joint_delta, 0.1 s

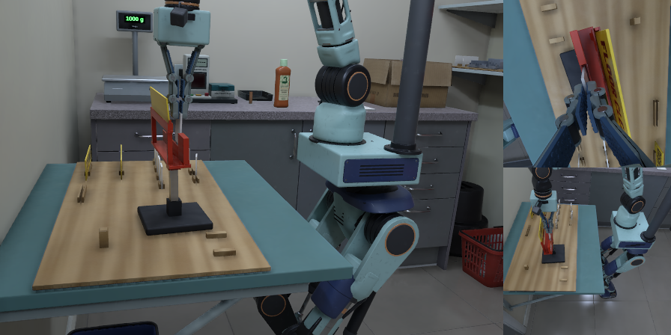R joints -19 18 8 92 -4 69 113, 472 203 253, 2 -1 -100, 100 8 2, 2. Torso joints 336. Base. Camera 583 1109 380, -27 -93 -26, -96 27 5

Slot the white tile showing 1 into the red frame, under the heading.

R499502500507499490501498 B500500500
